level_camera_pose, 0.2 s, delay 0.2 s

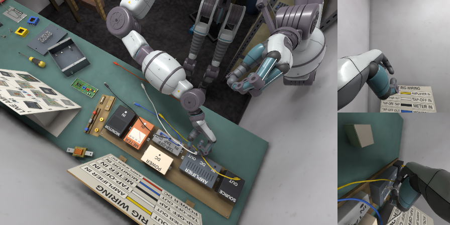R 140 754 65, -37 50 -78, 93 16 -34, 0, tips 26 43 133, 27 69 136, 9 56 78. L 155 340 179, -71 52 -47, 3 70 72, 5, tips 24 -40 133, 27 -77 135, 8 -54 93. Base. Camera 1650, 2 94 33, 100 -3 0
R535688266463550422593516466000t500500500i500500500m500500500 L539585295429552453503570572005t500500500i500500500m500500500 B500500500

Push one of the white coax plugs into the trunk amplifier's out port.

R535692264t499506498i501494497 Lt500501500m501500500
